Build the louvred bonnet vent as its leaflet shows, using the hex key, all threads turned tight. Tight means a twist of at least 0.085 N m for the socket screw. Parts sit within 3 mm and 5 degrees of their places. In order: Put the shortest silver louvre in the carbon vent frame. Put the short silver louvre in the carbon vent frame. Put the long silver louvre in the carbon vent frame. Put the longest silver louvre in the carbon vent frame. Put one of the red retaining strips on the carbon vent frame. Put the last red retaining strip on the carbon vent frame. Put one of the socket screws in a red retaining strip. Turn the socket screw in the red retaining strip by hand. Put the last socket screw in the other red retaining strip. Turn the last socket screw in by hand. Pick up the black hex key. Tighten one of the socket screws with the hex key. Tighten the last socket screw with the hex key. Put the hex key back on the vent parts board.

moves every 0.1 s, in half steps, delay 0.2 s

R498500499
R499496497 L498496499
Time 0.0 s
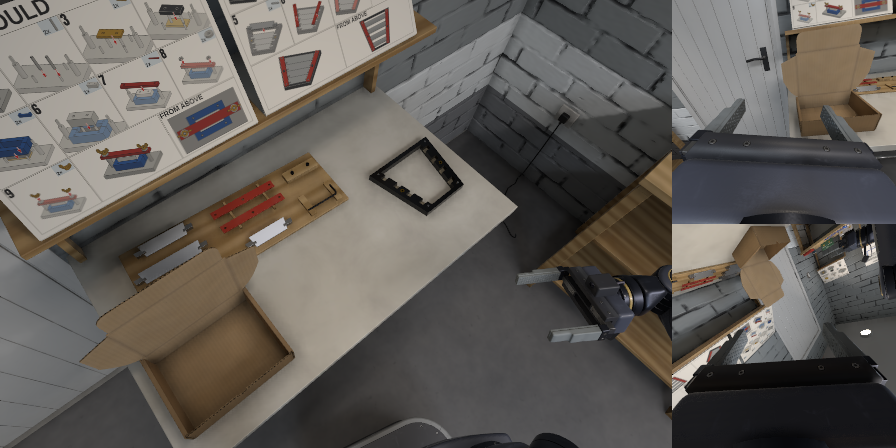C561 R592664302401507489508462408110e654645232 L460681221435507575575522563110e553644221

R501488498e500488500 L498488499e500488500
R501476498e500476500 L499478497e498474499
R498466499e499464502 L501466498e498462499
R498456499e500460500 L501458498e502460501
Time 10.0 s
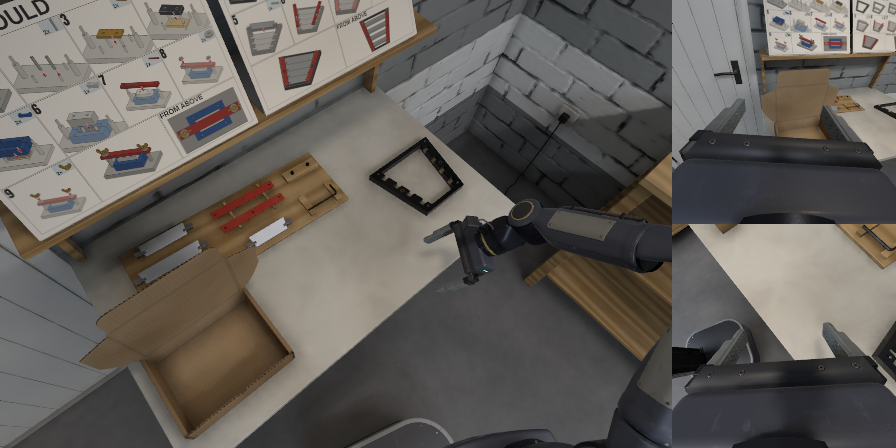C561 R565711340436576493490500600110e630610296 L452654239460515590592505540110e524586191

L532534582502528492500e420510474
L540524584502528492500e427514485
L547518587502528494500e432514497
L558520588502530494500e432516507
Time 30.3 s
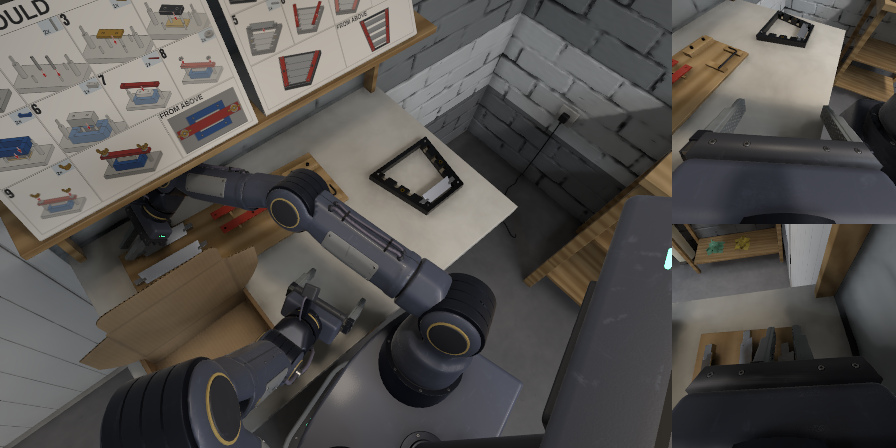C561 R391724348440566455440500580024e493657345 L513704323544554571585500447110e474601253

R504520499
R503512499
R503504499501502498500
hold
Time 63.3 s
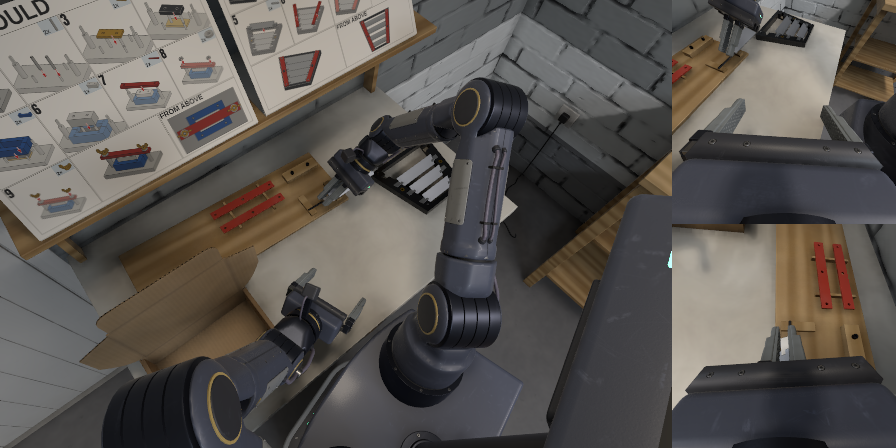C561 R510721391436568464437481576011e572621367 L513704323544554571585500447110e474601253

R593498551503498503500
R593498551503500503500
R591498549503500503500
R577504540
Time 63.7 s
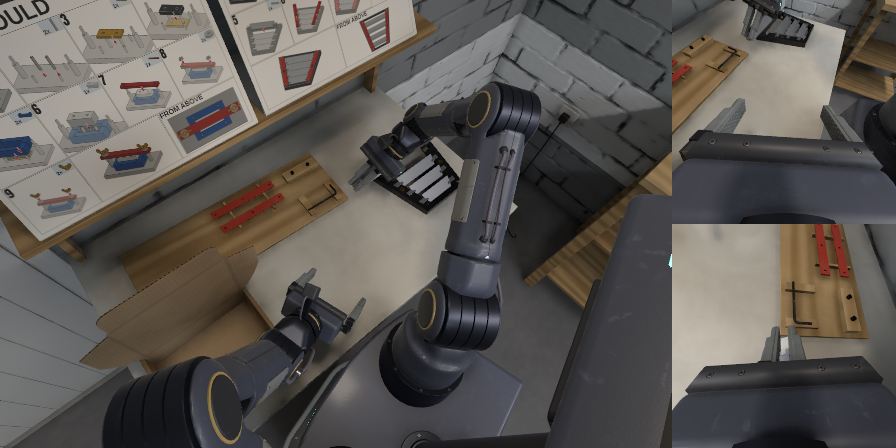C561 R530721402434567465437478575011e579626369 L513704323544554571585500447110e474601253

R556512529502498501500
R532514517
R515512507502500501500
R503506499
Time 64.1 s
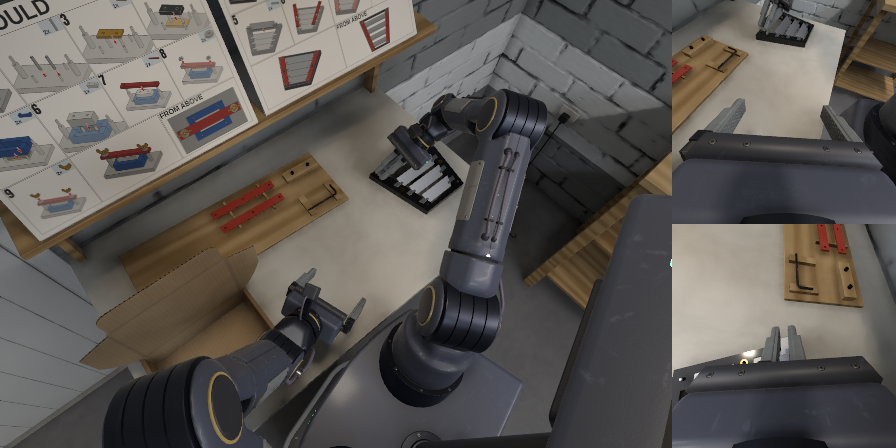C561 R542723409434567465437476574011e584632372 L513704323544554571585500447110e474601253

R501502498
hold
hold
hold
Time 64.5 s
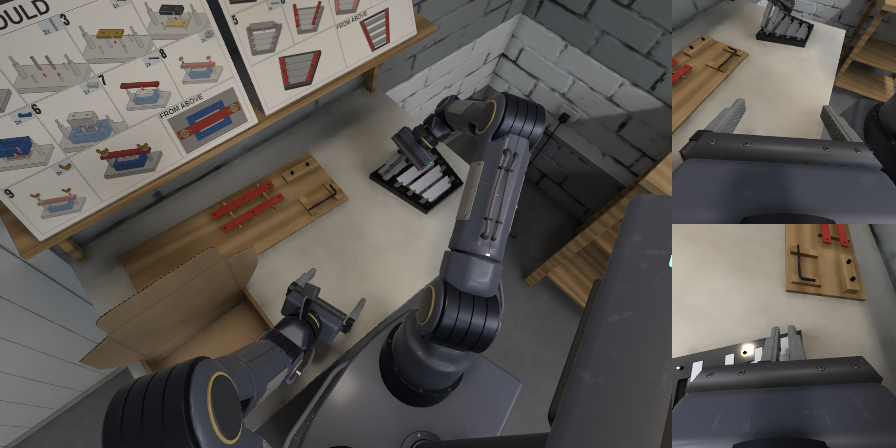C561 R543725410434567466437476574011e584633372 L513704323544554571585500447110e474601253

hold
hold
R499496496
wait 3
R500500500
R501502503502502501500
R501504503
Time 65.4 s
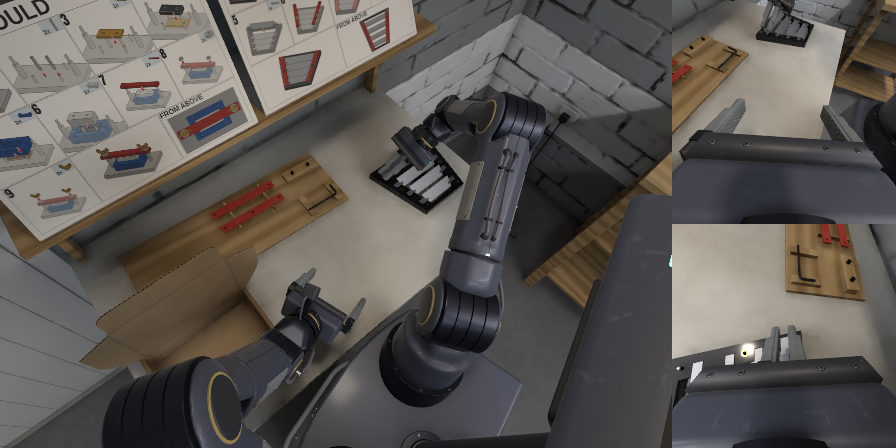C561 R543725410434567466437476574011e584633372 L513704323544554571585500447110e474601253

hold
R503500499
R506500500
R505500497
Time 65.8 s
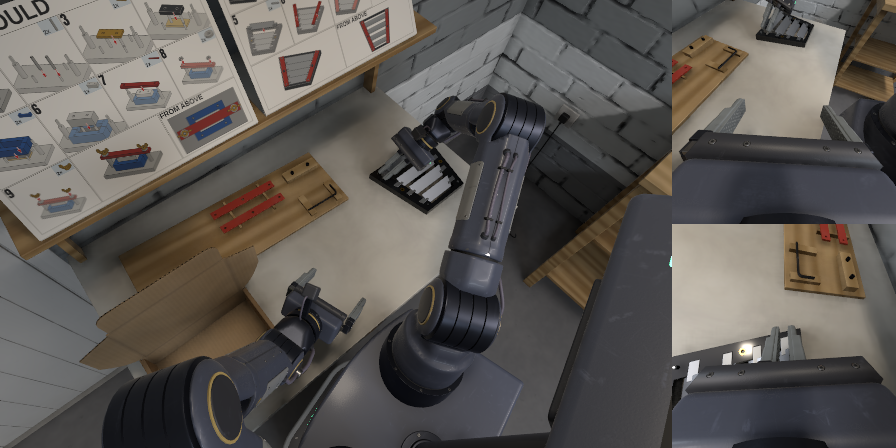C561 R543726411433567467438475574011e584633372 L513704323544554571585500447110e474601253

R503502497501500498500
R501502498
R501502498501500496500
R501500496492500491500
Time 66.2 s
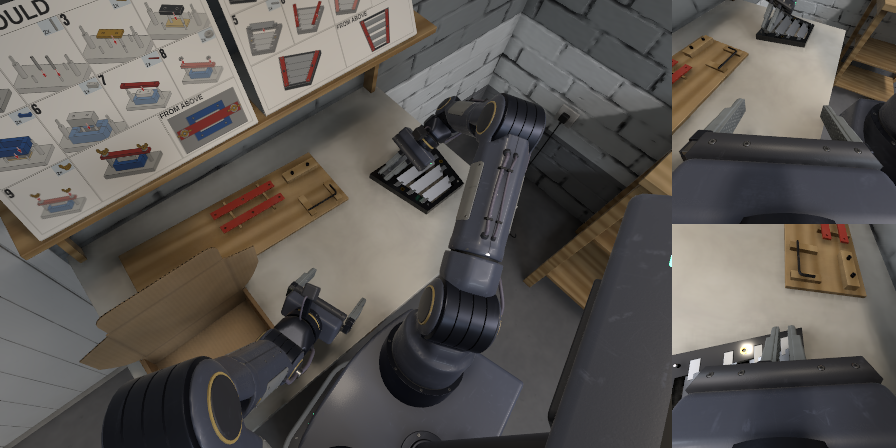C561 R544726411434567467438475574011e584634372 L513704323544554571585500447110e474601253

R501500496484500484500
R498500499477500480500
R498500499475498479500
R498498499480498489500
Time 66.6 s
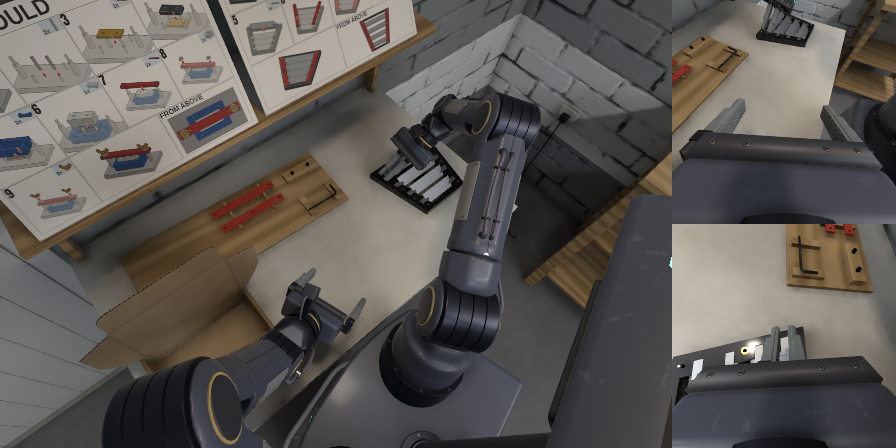C561 R544727411439570462436486576011e580635374 L513704323544554571585500447110e474601253

R499498497490500499500
R501498498494500504500
R501498498496500505500
hold
